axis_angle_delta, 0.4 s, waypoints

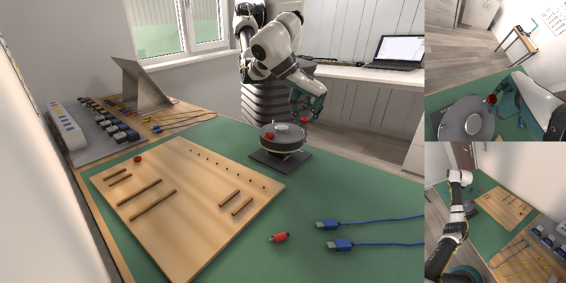R 609 -211 136, 0 0 -100, 44 90 0, 12, tips 15 27 124, 15 63 125, 7 45 63, -10 42 56, -22 41 51. Base. Camera 1103 -545 387, -87 13 -48, 19 98 -9

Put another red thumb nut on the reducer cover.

position: -0.2 0.1 -0.6; rotation: -0.61 0.79 0.08 0.1; gripper: 0.0; thumb: 0.2 0.9 -0.2; index: 0.1 -0.7 -0.1; middle: 0.0 0.0 0.0; ring: 0.0 0.1 -0.1; little: 0.1 0.0 0.0
base: 0.0 0.0 0.0
